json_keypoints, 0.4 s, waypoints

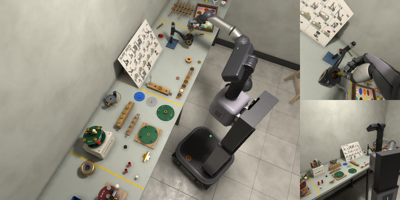R 633 -349 216, 0 0 -100, 99 11 0, 5, tips 13 32 104, 20 49 105, 5 49 105, -8 34 54. Base. Camera -141 798 1515, 36 -34 -87, -68 -73 0
{"arm": {"points": [633.3, -348.6, 336.0, 620.9, -350.2, 216.0, 645.5, -347.5, 216.0], "thumb": [12.8, 31.8, 103.8], "index": [19.8, 49.2, 104.8], "middle": [5.3, 48.9, 104.7], "ring": [-8.2, 33.6, 54.5]}, "base": [0.0, 0.0, 0.000]}

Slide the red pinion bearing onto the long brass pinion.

{"arm": {"points": [632.6, -348.0, 348.2, 616.5, -350.0, 228.2, 648.8, -346.5, 228.2], "thumb": [12.3, 27.1, 104.7], "index": [19.8, 52.2, 105.8], "middle": [5.3, 51.2, 105.5], "ring": [-8.2, 33.8, 55.1]}, "base": [0.0, -0.1, 0.000]}
